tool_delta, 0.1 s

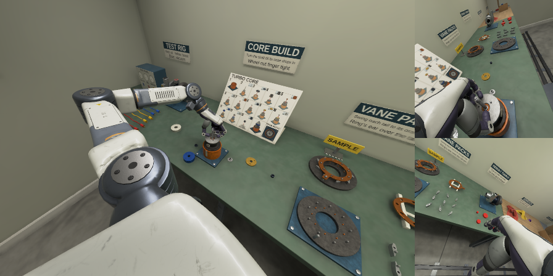R 530 249 -362, 0 100 0, 84 0 55, 96, tips 15 -12 123, 21 106 124, 4 106 125, -13 107 122, -28 104 102. L 28 446 475, -3 97 -25, -99 0 12, 18, tips 17 -24 106, 17 -70 108, 7 -43 74, -10 -40 66, -21 -39 59. Base. Head 57 43. Camera 1425, 0 69 73, 100 0 0

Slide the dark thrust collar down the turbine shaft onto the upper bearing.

R500500500 L508500470500500500499t499499500i500500500m500500500r500500500l500500500 B500500500 E499500
